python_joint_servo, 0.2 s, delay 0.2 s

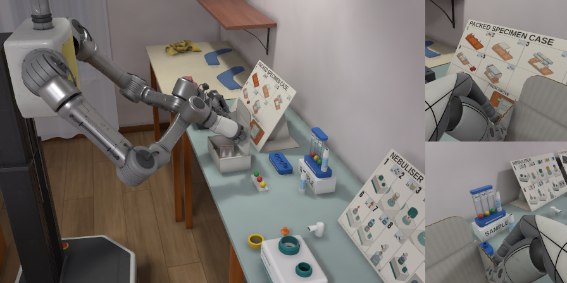R joints 39 27 -54 98 -4 -77 128, 727 -74 149, 49 46 -74, 68 -73 1, 0, tips 17 44 134, 17 60 136, 7 48 68, -11 46 60. L joints 34 23 -50 100 -11 -87 130, 708 110 149, 57 -35 -74, -53 -85 0, 0, tips 17 -43 134, 17 -59 136, 7 -49 68, -11 -47 60. Torso joints 796. Base. Camera 410 -1562 965, 12 87 -48, 99 -14 0
right.servo_j([0.675, 0.466, -0.951, 1.713, -0.070, -1.339, 2.240])
right.gripper.move(0.000)
right.move_thumb(0.017, 0.044, 0.134)
right.move_index(0.017, 0.060, 0.136)
right.move_middle(0.007, 0.048, 0.068)
right.move_ring(-0.011, 0.046, 0.060)
left.servo_j([0.595, 0.409, -0.868, 1.750, -0.186, -1.516, 2.272])
left.gripper.move(0.000)
left.move_thumb(0.017, -0.043, 0.134)
left.move_index(0.017, -0.059, 0.136)
left.move_middle(0.007, -0.049, 0.068)
left.move_ring(-0.011, -0.047, 0.060)
torso.move(0.796)
base.move(0.000, 0.000, 0.000)

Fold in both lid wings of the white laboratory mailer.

right.servo_j([0.637, 0.461, -0.991, 1.747, -0.112, -1.351, 2.272])
right.move_thumb(0.019, 0.056, 0.129)
right.move_index(0.021, 0.043, 0.129)
left.servo_j([0.560, 0.397, -0.912, 1.771, -0.223, -1.522, 2.305])
left.move_thumb(0.017, -0.056, 0.129)
left.move_index(0.021, -0.039, 0.129)
left.move_middle(0.007, -0.048, 0.067)
